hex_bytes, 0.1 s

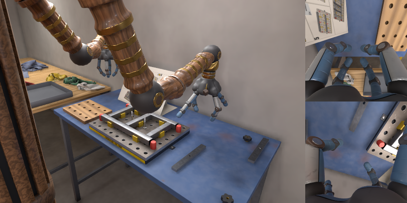R 252 439 891, -1 100 0, -47 0 88, 91, tips 0 -62 179, 146 0 158, 0 49 179, -146 0 158. L -308 396 1414, 0 100 0, 5 0 -100, 42, tips 0 31 179, 31 0 179, 0 -30 179, -31 0 179. Base. Camera 1454, 0 39 92, 100 -1 0

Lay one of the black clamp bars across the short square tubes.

72D7287E37FB7FB7A0A358008368008008008008007DD7CE800800800800800800800800800C8D800800800800800800800800800800800800800800800
